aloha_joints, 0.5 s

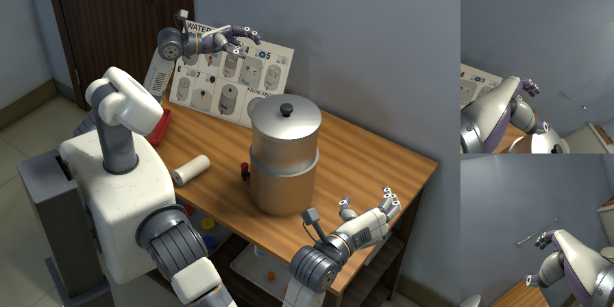R joints 10 46 44 135 71 -68 69, 451 -357 435, 65 72 -26, 76 -56 33, 69, tips 15 5 124, 24 89 125, 6 90 125, -10 40 66, -22 39 59. L joints 35 36 12 127 57 -73 88, 544 250 437, 49 -86 -15, -87 -48 -4, 67, tips 15 -5 124, 24 -86 125, 6 -87 125, -10 -40 66, -22 -39 60. Torso joints 623. Camera -209 -939 1370, 36 63 -69, 86 -51 -2
[0.618, 0.632, 0.203, 2.209, 0.992, -1.283, 1.532, 0.70, 0.015, -0.005, 0.124, 0.024, -0.086, 0.125, 0.006, -0.087, 0.125, -0.010, -0.040, 0.066, -0.022, -0.039, 0.060, 0.178, 0.800, 0.772, 2.350, 1.236, -1.187, 1.211, 0.72, 0.015, 0.005, 0.124, 0.024, 0.089, 0.125, 0.006, 0.090, 0.125, -0.010, 0.040, 0.066, -0.022, 0.039, 0.059, 0.623]

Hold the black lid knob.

[0.617, 0.632, 0.204, 2.209, 0.992, -1.282, 1.531, 0.64, 0.015, -0.008, 0.124, 0.024, -0.084, 0.125, 0.006, -0.086, 0.125, -0.010, -0.040, 0.066, -0.021, -0.039, 0.060, 0.509, 1.012, 0.187, 2.348, 1.191, -1.131, 1.431, 0.68, 0.015, 0.006, 0.124, 0.024, 0.087, 0.125, 0.007, 0.086, 0.125, -0.010, 0.040, 0.066, -0.022, 0.039, 0.059, 0.623]
